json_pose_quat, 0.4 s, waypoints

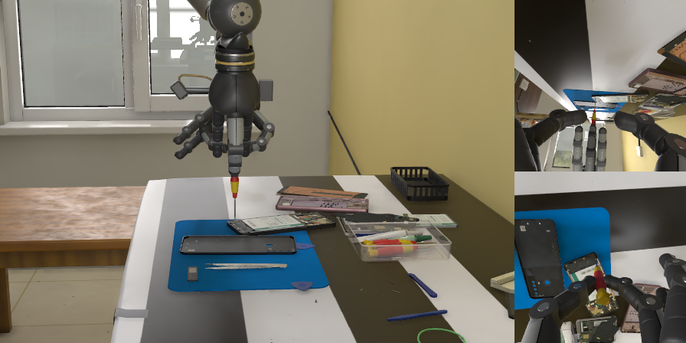R 338 89 802, -1 10 -100, -3 99 10, 5, tips 0 -13 144, 23 78 145, 0 11 146, -23 78 145. L 347 263 785, 0 -71 -70, 100 0 0, 29, tips 0 25 129, 23 -102 129, 0 -22 131, -23 -103 129. Base. Camera 307 -1061 1051, 6 97 -22, 100 -6 0
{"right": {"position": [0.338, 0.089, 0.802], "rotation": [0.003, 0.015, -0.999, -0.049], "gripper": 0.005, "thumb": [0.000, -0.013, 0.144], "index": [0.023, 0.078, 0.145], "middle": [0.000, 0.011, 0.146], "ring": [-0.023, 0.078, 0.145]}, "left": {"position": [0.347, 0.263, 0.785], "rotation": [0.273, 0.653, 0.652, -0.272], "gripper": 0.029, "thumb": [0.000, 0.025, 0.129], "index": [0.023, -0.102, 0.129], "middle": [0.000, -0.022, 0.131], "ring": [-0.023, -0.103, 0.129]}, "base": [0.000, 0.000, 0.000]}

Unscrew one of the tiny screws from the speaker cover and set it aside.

{"right": {"position": [0.337, 0.090, 0.800], "rotation": [-0.023, -0.393, -0.918, -0.047], "gripper": 0.000, "thumb": [0.000, 0.005, 0.136], "middle": [0.000, -0.020, 0.128]}, "left": {"position": [0.348, 0.263, 0.786], "rotation": [0.273, 0.653, 0.652, -0.271], "middle": [0.000, -0.022, 0.130], "ring": [-0.023, -0.102, 0.130]}}
